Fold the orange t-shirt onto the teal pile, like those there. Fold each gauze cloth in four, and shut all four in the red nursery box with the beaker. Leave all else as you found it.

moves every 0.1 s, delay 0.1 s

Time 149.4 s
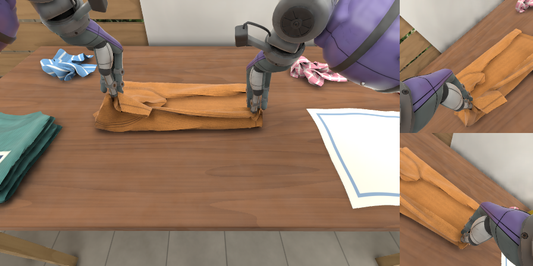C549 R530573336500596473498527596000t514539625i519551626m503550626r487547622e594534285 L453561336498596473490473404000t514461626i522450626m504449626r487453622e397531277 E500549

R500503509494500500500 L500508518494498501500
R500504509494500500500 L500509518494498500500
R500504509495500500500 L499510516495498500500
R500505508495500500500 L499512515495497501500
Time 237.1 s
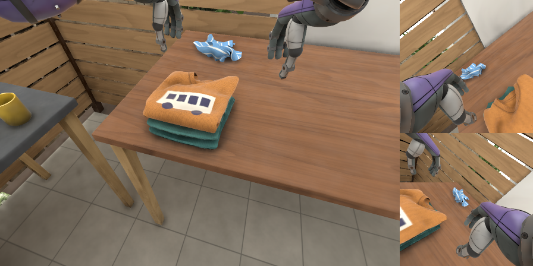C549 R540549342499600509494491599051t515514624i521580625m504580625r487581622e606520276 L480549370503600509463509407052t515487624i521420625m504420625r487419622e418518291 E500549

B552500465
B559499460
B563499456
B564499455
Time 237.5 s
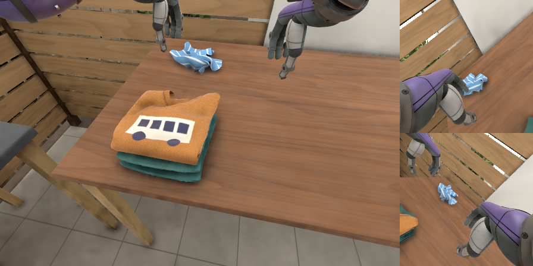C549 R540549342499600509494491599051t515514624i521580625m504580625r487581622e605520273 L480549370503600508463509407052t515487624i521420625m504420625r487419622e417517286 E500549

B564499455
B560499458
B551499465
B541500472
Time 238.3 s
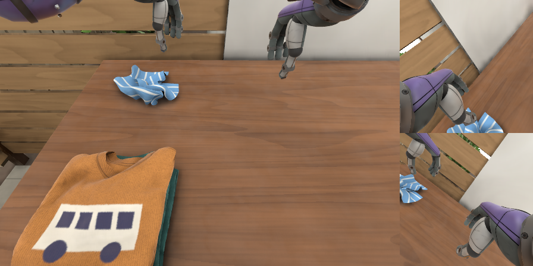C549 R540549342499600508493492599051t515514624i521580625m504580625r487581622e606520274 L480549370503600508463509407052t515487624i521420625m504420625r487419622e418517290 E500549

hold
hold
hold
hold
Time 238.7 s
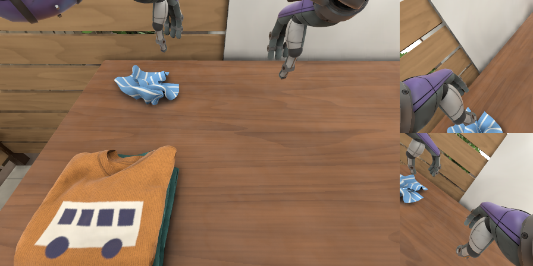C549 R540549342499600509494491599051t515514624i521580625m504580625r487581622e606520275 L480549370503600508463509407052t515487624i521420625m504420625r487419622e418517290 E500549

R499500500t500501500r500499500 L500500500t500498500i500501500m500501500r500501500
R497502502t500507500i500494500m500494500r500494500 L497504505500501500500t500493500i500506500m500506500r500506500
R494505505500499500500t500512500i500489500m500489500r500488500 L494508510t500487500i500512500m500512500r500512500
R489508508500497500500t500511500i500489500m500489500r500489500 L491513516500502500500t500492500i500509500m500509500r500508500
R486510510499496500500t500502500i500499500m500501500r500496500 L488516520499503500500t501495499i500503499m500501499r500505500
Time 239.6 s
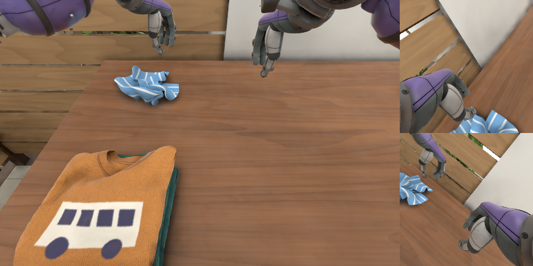C549 R533554347499600507488493599027t515527624i521569625m504571625r487568622e600522281 L474558380503600506458507410032t515477624i521431625m504430625r487431622e422523293 E500549

R484511511499497500500t500499500i500501500m500500501 L492518514t500498500
R483511511499497500500t500506499i500497500m500498500 L493518512499502501500t501493499i500504500m500502500
R483510511499496500500t499495502i500502501 L495518510499502501500t500500501i499500500m500501500
R483511511498495499500t499496501m500499500 L496519509499503501500t500493499i500504499m500503499
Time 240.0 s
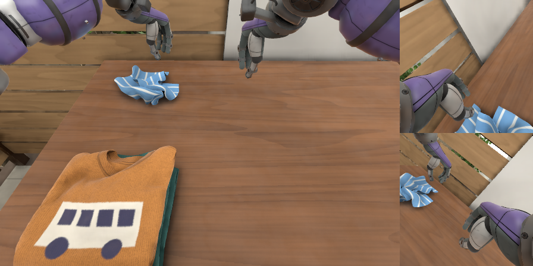C549 R526558352499600505483495598022t516530623i521566625m504568625r487568622e594524285 L470565386502600505455505411026t515473624i521433625m504431625r487432622e428527295 E500549

R483511511498495499500 L497519508498502501500t499503501i500498500m500501500
R482511511498495500500t500498500i500501500 L497518508498502501500
R484510510498496500500 L498517506498501501500m500499501
R486509509498497500500 L498517504498501501500
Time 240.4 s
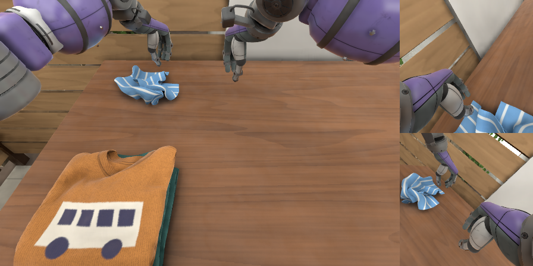C549 R519563356500600502476498597025t515526624i521567626m504567625r487568622e588525290 L469573389501600502451502413023t515472624i521434625m504433625r487432622e435530297 E500549

R490505507 L499514502
R493503506 L500512501
R495502505 L500511500
R496503505 L500511500
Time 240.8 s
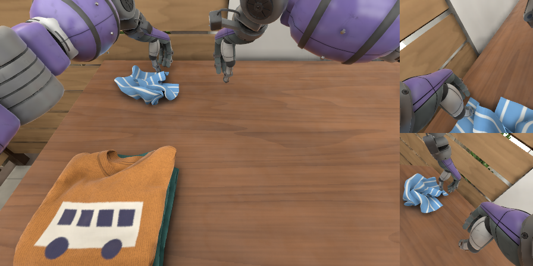C549 R514566359500600500474500596026t515527624i521567625m504567625r487568622e582526293 L468579390501600500451500413025t515473624i521433625m504433626r487432622e440532298 E500549

R497502504 L500509500
R497501503 L500508500
L500506500
R499501501 L500504500
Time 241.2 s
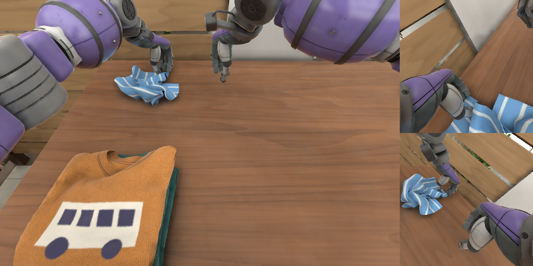C549 R513566361500600500474500596026t515527624i521567625m504567625r487568622e581527294 L468583390500600500451500413025t515473624i521433625m504433626r487432622e440534298 E500549

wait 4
Lt501501500
R500500500
hold
hold
Lt500498500i500501500m500503500r500504500
R500500500 Lt500496500i500503500m500505500r500506500
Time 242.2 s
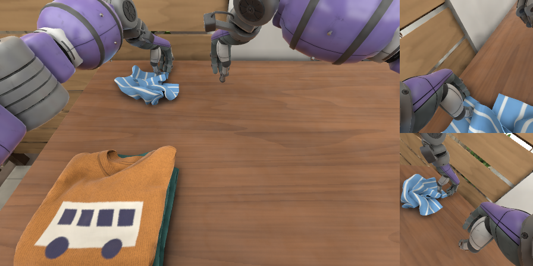C549 R512567361500600500474500596026t515527624i521567625m504567625r487568622e580527294 L468584391500600500451500413026t515474624i521433625m504433625r487432622e441534298 E500549

Lm500505500r500506500
Lt500495500i500503500m500505500r500506500
Lt500496500i500503500m500505500r500506500
Lt500496500i500503500m500505500r500506500
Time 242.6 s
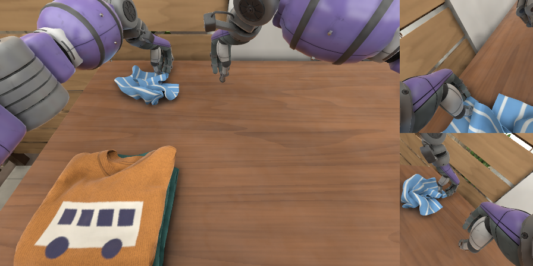C549 R512567361500600500474500596026t515527624i521567625m504567625r487568622e580527294 L468584391500600500451500413019t515471624i521436625m504438625r487438622e441534298 E500549

Lt500495500i500504500m500505500r500506499
Lt500495500i500504500m500505500r500506499
Lt500495500i500504500m500505500r500506500
Lt500495500i500504500m500505500r500505500
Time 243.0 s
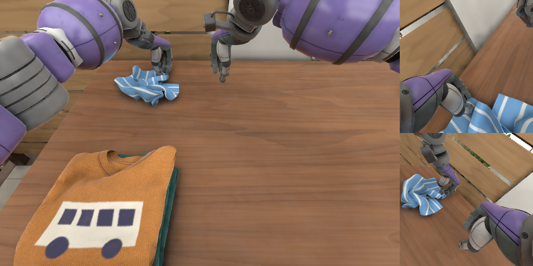C549 R512567361500600500474500596026t515527624i521567625m504567625r487568622e580527294 L468584391500600500451500413009t515466625i521440625m504444625r487446621e441534298 E500549

Lt500494500i500504500m500505500r500505500
Lt501494500i500504500m500505500r500504500
Lt501494500i500504500m500505500
Lt501492499i500504500
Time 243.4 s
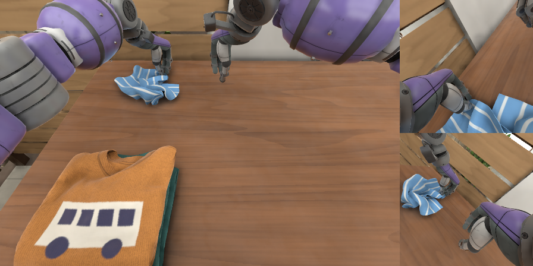C549 R512567361500600500474500596026t515527624i521567625m504567625r487568622e580527294 L468583391500600500451500413000t514462625i521445625m504450626r487452622e441534298 E500549

Lt500497499i500505500
Li500505500
Li500506499
Lt501491497i500502498m500504498
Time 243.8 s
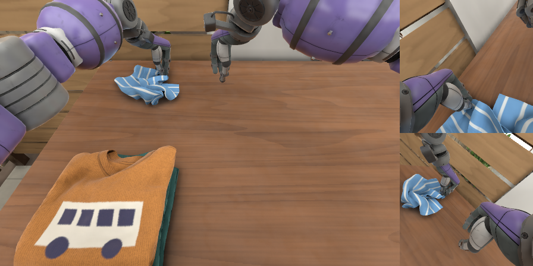C549 R512567361500600500474500596026t515527624i521567625m504567625r487568622e580527294 L468583391501600500451501413000t515462626i521449626m504451626r487453622e441534298 E500549

Lt501486496i499503499m500505498
Lt502481494i499505498m501506497
hold
hold
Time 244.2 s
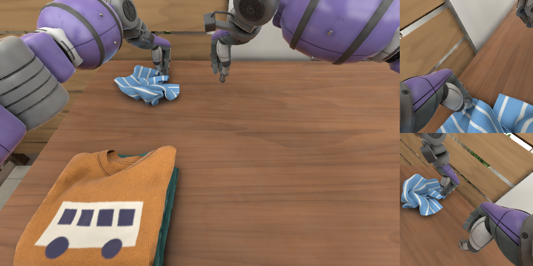C549 R512567361500600500474500596026t515527624i521567625m504567625r487568622e580527294 L468583391501600500451501413000t515460625i521450625m503452626r487453622e441534298 E500549

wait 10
L500500500500500500500
L500496499501500500500
L499490499502500499500
L498486498503500498500e480494496
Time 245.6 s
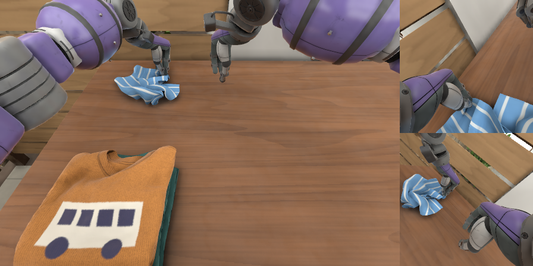C549 R512567361500600500474500596026t515527624i521567625m504567625r487568622e580527294 L468583390500600501451501413000t516458625i521450626m504451626r487453622e439534298 E500549

L498484498504500497500
L497485498504500498500
L496485498503500498500
L495486498503499498500
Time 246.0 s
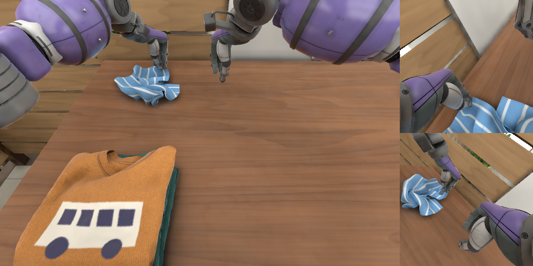C549 R512567361500600500474500596026t515527624i521567625m504567625r487568622e580527294 L468578390503600506451506413000t516457625i521449626m504451627r487453622e431532296 E500549

L492487497503498498500
L491488496503497498500
L489489496503496498500
L488489496503495498500
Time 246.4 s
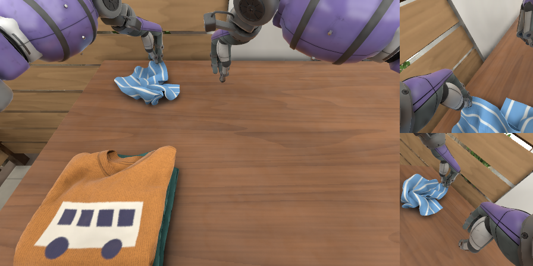C549 R512567361500600500474500596026t515527624i521567625m504567625r487568622e580527294 L465571389505599511453512412000t516457625i521449626m504451627r487453622e424531294 E500549

L486489496502494499500
L486490496502494499500
L488492497502495499500
L491495498501497499500
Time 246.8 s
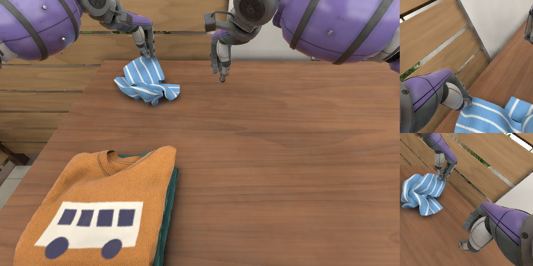C549 R512567361500600500474500596026t515527624i521567625m504567625r487568622e580527294 L459567387506599515461516409000t516457625i521449626m504451627r487453622e417530291 E500549

L495497499
hold
hold
hold
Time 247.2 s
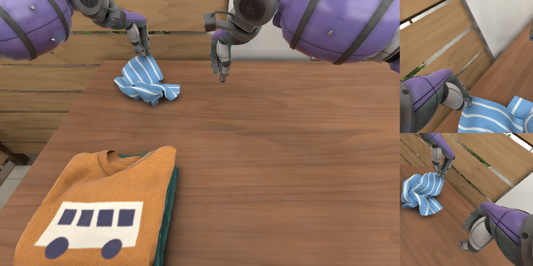C549 R512567361500600500474500596026t515527624i521567625m504567625r487568622e580527294 L457565387507598516463518409000t516457625i521449626m504451627r487453622e414529289 E500549

R494500502500499500500 L499500500
R487502504 L497500499
R480504507500498500500 L495500499
R474505508 L494500499
R472505509500498500500 L494500499
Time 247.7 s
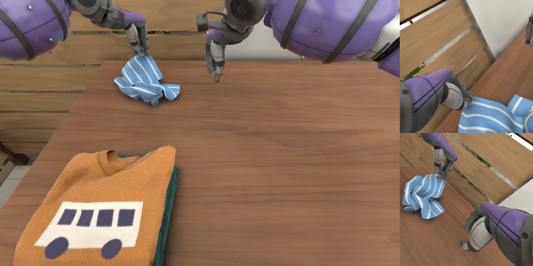C549 R509567362500600500473500596026t515527624i521567625m504567625r487568622e576527295 L456565387507598516463517409000t516457625i521449626m504451627r487453622e414529289 E500549

R473506509500498500500 L494500499
R475506509 L495500499
R477506509500499500500 L496499500
R479507508 L497499500
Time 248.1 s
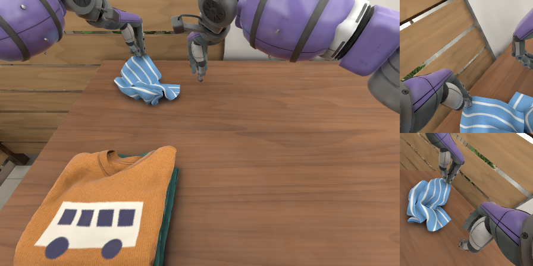C549 R498569366500600500470500595026t515527624i521567625m504567625r487568622e565528299 L454565386507598516463517409000t516457625i521449626m504451627r487453622e413530288 E500549

R480507507501499500500 L497500500
R481507507501499500500
R481507507
R482508507
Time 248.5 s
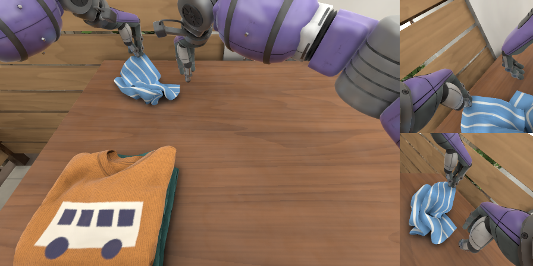C549 R488572369500600500468500595026t515527624i521567625m504567625r487568622e556529300 L452565386507598516463517409000t516457625i521449626m504451627r487453622e412530288 E500549

R483508507
R487509506
R489509505
R493510503
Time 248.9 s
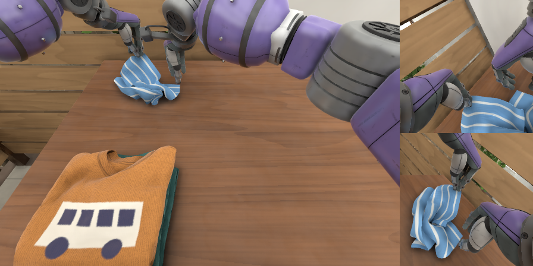C549 R481576372500600500468500595026t515527624i521567625m504567625r487568622e547530300 L452565386507598516463517409000t516457625i521449626m504451627r487453622e412530288 E500549

R497509501
R500509500
R501509501
R500510500
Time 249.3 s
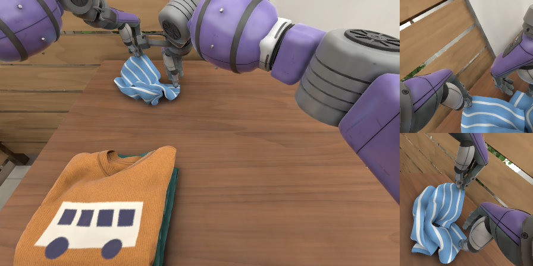C549 R479580372500600500468500595026t515527624i521567625m504567625r487568622e544532300 L452565386507598516463517409000t516457625i521449626m504451627r487453622e412530288 E500549

R500510500
R500508500
R500505500
R500503500
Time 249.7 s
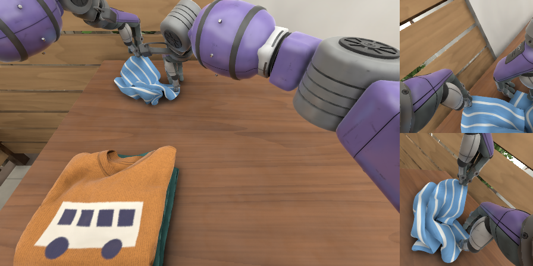C549 R479583373500600500468500595026t515526624i521567625m504567625r487568622e544534300 L452565386507598516463517409000t516457625i521449626m504451627r487453622e412530288 E500549

L500500500
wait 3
Rt501505500i500495500m500495500r500495500
hold
Ri500495500m500495500r500495500
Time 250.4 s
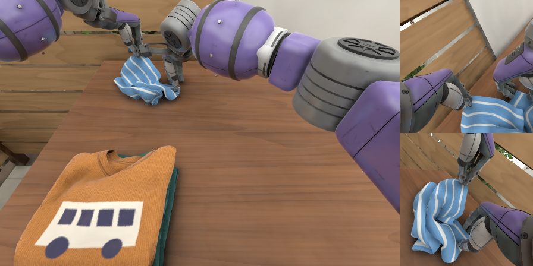C549 R479583373500600500468500595022t515527624i521565626m504565625r487565622e544534300 L452565386507598516463517409000t516457625i521449626m504451627r487453622e412530288 E500549

Rt500505500i500494500m500495500r500495500
Ri500495500m500495500r500495500
Rt500505500i500494500m500495500r500495500
Rt500505500i500494500m500494500r500495500
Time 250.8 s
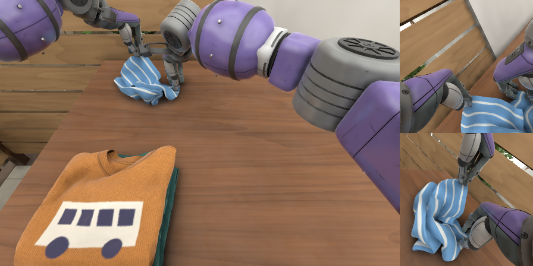C549 R479583373500600500468500595012t515532625i521559626m504559626r487559622e544534300 L452565386507598516463517409000t516457625i521449626m504451627r487453622e412530288 E500549

Rt500506500i500494500m500494500r500495500
Rt500506500i500494500m500494500r500495500
Rt500507500i500493499m500494500r500494500
Rt501507499i500493498m500494499r500494500
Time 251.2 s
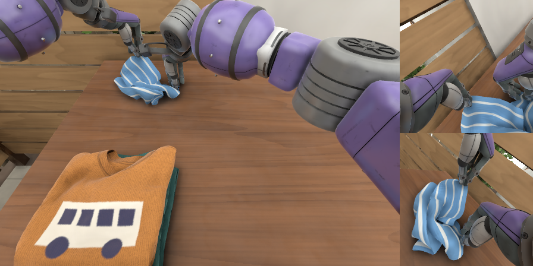C549 R479583373500600500468500595001t514536625i521552626m504552626r487553622e544534300 L452565386507598516463517409000t516457625i521449626m504451627r487453622e412530288 E500549

Rt501507499m500495499r500495500
Rt501509497i500495498m500498498
Rt502514495i499492497m501497498
Rt502518493i499490496m501496497
Rt502517494
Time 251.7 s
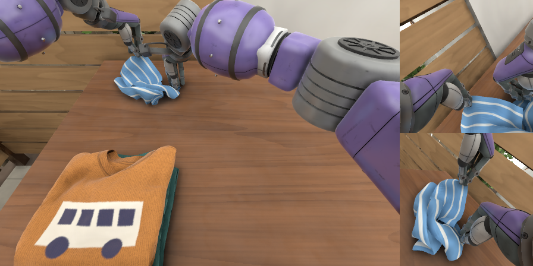C549 R479583373500600500468500595000t514538625i522550626m504549625r487547622e544534300 L452565386507598516463517409000t516457625i521449626m504451627r487453622e412530288 E500549

hold
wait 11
R501500500 L500499500500499500500
R502496500501500500500 L499498500
R503489500503500501500 L499497500500498500500
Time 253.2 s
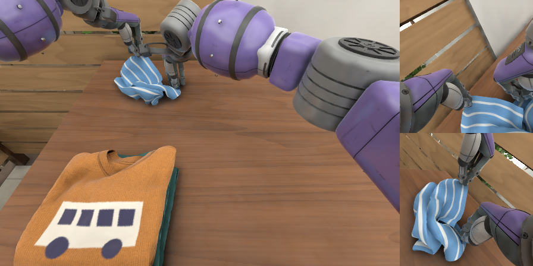C549 R479583373500600500468500595000t515540624i522548625m504549625r487547622e544534300 L453565386507598516464517408000t516457625i521449626m504451627r487453622e412530288 E500549

R504483499504500501500i498493497 L499496499500498500500
R504482499503500501500 L499495497500498500500
R505483498502500501500 L499496497500497500500
R505483498503500501500 L498496497500497500500e496494498
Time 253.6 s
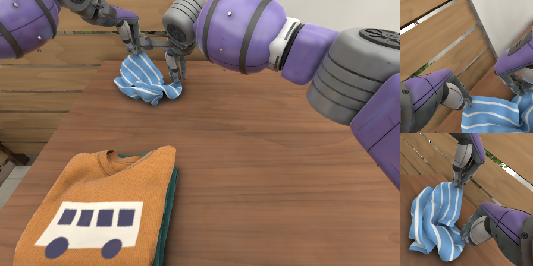C549 R481577372499600505468495595000t514541624i522548625m504549625r487547622e548532300 L452563385506598516467517407000t516457625i521449626m504451627r487453622e411529287 E500549

R507484497503501501500 L498496496500497500500
R508484496502501501500 L497495495500497500500
R509485496502501501500 L497497495500496500500
R510485496502501500500 L496496495500496500500
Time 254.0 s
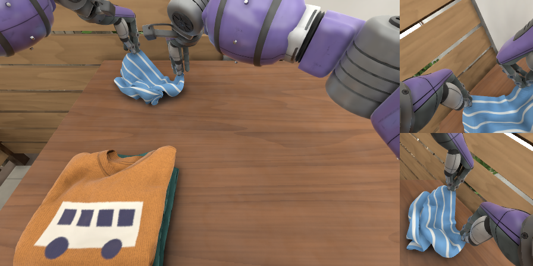C549 R484570371497600509470491595000t514541624i522548625m504549625r487547622e554529300 L451561383505598517471518406000t516457625i521448626m504451627r487453622e409527286 E500549

R510486495502502500500 L496496494500496500500
R511486495502502501500 L495496493500496500500
R512487494502502501500 L496497492500496500500
R511490495 L497498494500496500500
